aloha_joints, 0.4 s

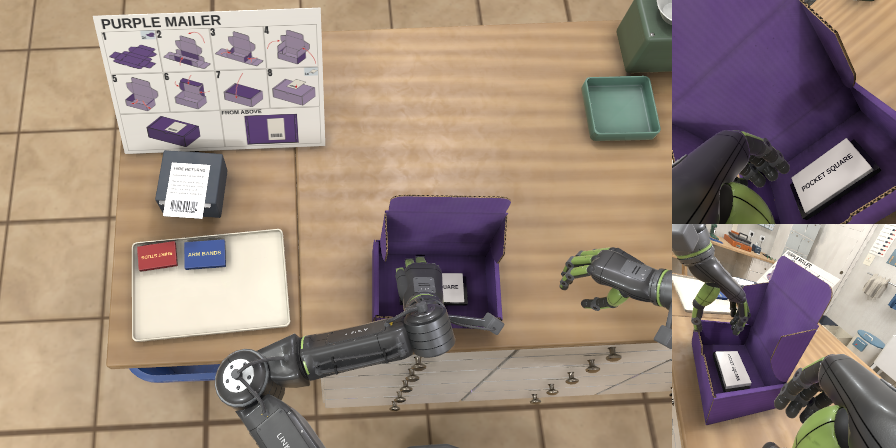R joints 42 63 -28 121 92 -63 6, 423 -175 1073, -2 35 -94, 72 65 23, 32, tips 15 24 124, 21 70 125, 4 70 125, -13 71 122, -27 73 110. L joints 69 35 -67 124 44 -98 71, 449 80 1014, 1 -1 -100, -100 10 -1, 61, tips 15 -10 124, 21 -85 125, 4 -86 125, -12 -87 122, -28 -88 109. Torso joints 453. Base. Camera 97 266 2286, 37 -3 -93, -7 -100 0
[1.205, 0.603, -1.175, 2.168, 0.763, -1.702, 1.236, 0.63, 0.015, -0.010, 0.124, 0.021, -0.085, 0.125, 0.004, -0.086, 0.125, -0.012, -0.087, 0.122, -0.028, -0.088, 0.109, 0.738, 1.097, -0.493, 2.117, 1.610, -1.098, 0.112, 0.33, 0.015, 0.024, 0.124, 0.021, 0.070, 0.125, 0.004, 0.070, 0.125, -0.013, 0.071, 0.122, -0.027, 0.073, 0.110, 0.453, 0.000, 0.000, 0.000]

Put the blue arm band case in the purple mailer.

[1.170, 0.910, -1.083, 2.281, 0.884, -1.592, 1.135, 0.66, 0.015, -0.007, 0.124, 0.021, -0.086, 0.125, 0.004, -0.086, 0.125, -0.012, -0.086, 0.122, -0.028, -0.088, 0.109, 0.740, 1.096, -0.493, 2.115, 1.611, -1.101, 0.112, 0.33, 0.015, 0.024, 0.124, 0.021, 0.070, 0.125, 0.004, 0.071, 0.125, -0.013, 0.071, 0.122, -0.027, 0.073, 0.110, 0.452, 0.000, 0.000, 0.000]
